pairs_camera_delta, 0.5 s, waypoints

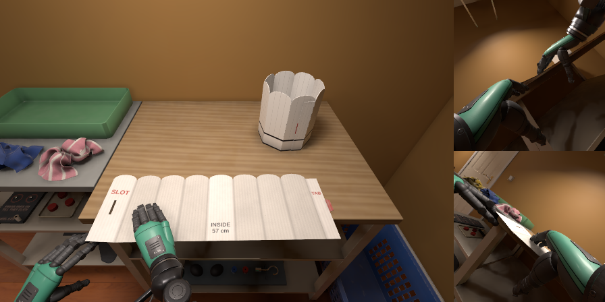R -208 213 580, -33 15 93, -39 -92 1, 96, tips 15 -12 123, 21 107 124, 4 108 125, -13 107 122, -28 105 102. L -341 277 552, 37 -4 93, -27 95 15, 96, tips 15 12 123, 21 -106 124, 4 -106 125, -13 -107 122, -28 -104 102. Base. Head 0 36. Camera 1318, 0 -74 -67

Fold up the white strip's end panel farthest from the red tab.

R: position x=+0 y=+2 z=+2 rotation rx=-0.4 ry=+0.2 rz=-0.2 thumb thumb_x=+0 thumb_y=+0 thumb_z=+0 index index_x=+0 index_y=-4 index_z=+1 middle middle_x=+1 middle_y=-6 middle_z=+1 ring ring_x=+0 ring_y=+0 ring_z=+0 little little_x=+0 little_y=+0 little_z=+0 | L: position x=+13 y=-77 z=+4 rotation rx=+0.0 ry=+0.1 rz=-0.1 thumb thumb_x=+0 thumb_y=+0 thumb_z=+0 index index_x=+0 index_y=+0 index_z=+0 middle middle_x=+0 middle_y=+0 middle_z=+0 | base forward=+0 left=+0 turn_left=+0.0
